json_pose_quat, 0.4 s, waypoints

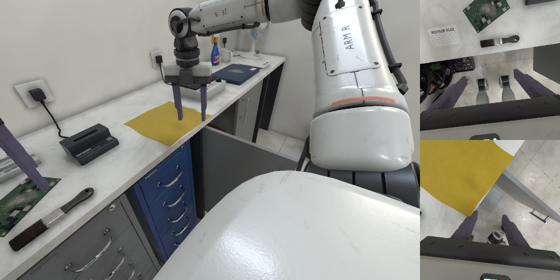R 450 -470 898, -1 0 -100, -88 -47 1, 66. L 441 -7 974, 0 0 -100, 0 -100 0, 128. Camera 118 -72 1198, 43 -66 -61, -84 -55 0
{"right": {"position": [0.450, -0.470, 0.898], "rotation": [0.002, 0.856, -0.516, -0.004], "gripper": 0.066}, "left": {"position": [0.441, -0.007, 0.974], "rotation": [0.000, 1.000, 0.001, 0.001], "gripper": 0.128}}

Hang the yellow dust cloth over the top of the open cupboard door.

{"right": {"position": [0.535, -0.522, 0.855], "rotation": [0.000, 0.706, -0.708, 0.001], "gripper": 0.054}, "left": {"rotation": [0.000, 1.000, 0.001, 0.000]}}
